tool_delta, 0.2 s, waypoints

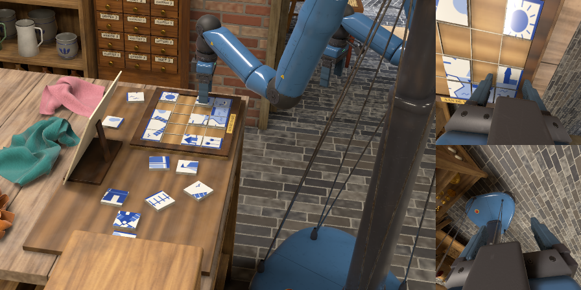R 430 922 1808, 0 100 0, 57 0 82, 94. L 7 922 1657, 0 100 0, 14 0 99, 66. Base. Camera 983, 3 56 83, 100 -5 0

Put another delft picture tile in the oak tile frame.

R500500500 L506480495 B500500500
